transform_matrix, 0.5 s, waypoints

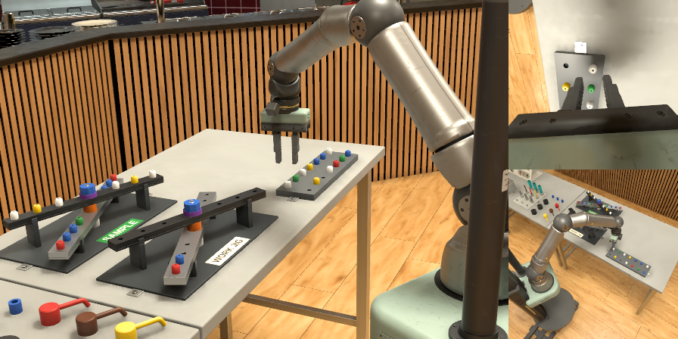R 620 -10 892, 0 0 -100, 79 61 0, 30. Base. Camera -646 965 1422, 78 -54 -33, -58 -81 -4
matrix: -0.610 0.793 -0.004 0.620 0.793 0.610 -0.002 -0.010 0.001 -0.004 -1.000 0.892; gripper: 0.030
base: 0.000 0.000 0.000

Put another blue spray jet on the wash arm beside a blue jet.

matrix: -0.609 0.793 -0.001 0.679 0.793 0.609 -0.002 -0.118 -0.001 -0.002 -1.000 0.888
